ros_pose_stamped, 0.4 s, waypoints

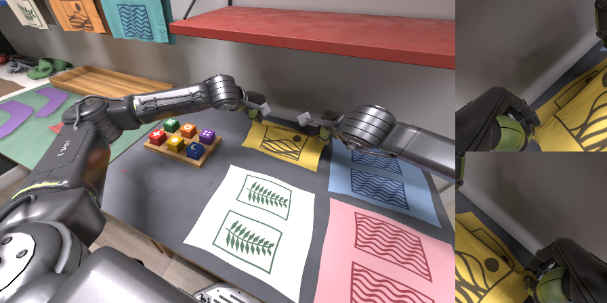R 589 -44 68, 27 4 -96, 95 14 27, 0, tips 16 46 121, 21 60 125, 5 58 124, -12 55 122, -27 57 109. L 595 161 69, 28 -7 -96, -94 21 -28, 0, tips 15 -52 119, 21 -57 125, 4 -54 123, -12 -53 121, -28 -55 109. Base. Head 25 45. Camera 97 35 427, 64 30 -71, 42 -91 0
right_pose: {position: {x: 0.5888, y: -0.0443, z: 0.0676}, orientation: {x: 0.649, y: 0.748, z: 0.103, w: 0.089}}
right_gripper: {position: 0.0000}
right_thumb: {thumb_x: 0.0164, thumb_y: 0.0463, thumb_z: 0.1209}
right_index: {index_x: 0.0210, index_y: 0.0599, index_z: 0.1252}
right_middle: {middle_x: 0.0046, middle_y: 0.0582, middle_z: 0.1244}
right_ring: {ring_x: -0.0121, ring_y: 0.0547, ring_z: 0.1218}
right_little: {little_x: -0.0273, little_y: 0.0566, little_z: 0.1093}
left_pose: {position: {x: 0.5949, y: 0.1609, z: 0.0688}, orientation: {x: -0.620, y: 0.772, z: -0.115, w: 0.086}}
left_gripper: {position: 0.0000}
left_thumb: {thumb_x: 0.0151, thumb_y: -0.0525, thumb_z: 0.1189}
left_index: {index_x: 0.0207, index_y: -0.0572, index_z: 0.1249}
left_middle: {middle_x: 0.0043, middle_y: -0.0539, middle_z: 0.1229}
left_ring: {ring_x: -0.0123, ring_y: -0.0527, ring_z: 0.1214}
left_little: {little_x: -0.0278, little_y: -0.0549, little_z: 0.1093}
base: {forward: 0.0000, left: 0.0000, turn_left: 0.000}
head: {pan: 0.437, tilt: 0.786}

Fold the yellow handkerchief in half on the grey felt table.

right_pose: {position: {x: 0.5954, y: -0.0467, z: 0.1076}, orientation: {x: 0.637, y: 0.734, z: 0.176, w: 0.153}}
right_thumb: {thumb_x: 0.0184, thumb_y: 0.0658, thumb_z: 0.1108}
right_index: {index_x: 0.0201, index_y: 0.0439, index_z: 0.1187}
right_middle: {middle_x: 0.0042, middle_y: 0.0530, middle_z: 0.1221}
right_ring: {ring_x: -0.0121, ring_y: 0.0549, ring_z: 0.1218}
right_little: {little_x: -0.0271, little_y: 0.0577, little_z: 0.1093}
left_pose: {position: {x: 0.6016, y: 0.1585, z: 0.1038}, orientation: {x: -0.608, y: 0.757, z: -0.189, w: 0.146}}
left_thumb: {thumb_x: 0.0190, thumb_y: -0.0662, thumb_z: 0.1106}
left_index: {index_x: 0.0198, index_y: -0.0415, index_z: 0.1183}
left_middle: {middle_x: 0.0046, middle_y: -0.0509, middle_z: 0.1217}
left_ring: {ring_x: -0.0124, ring_y: -0.0535, ring_z: 0.1214}
left_little: {little_x: -0.0276, little_y: -0.0562, little_z: 0.1093}
base: {forward: 0.0006, left: 0.0005, turn_left: 0.000}
head: {pan: 0.437, tilt: 0.793}
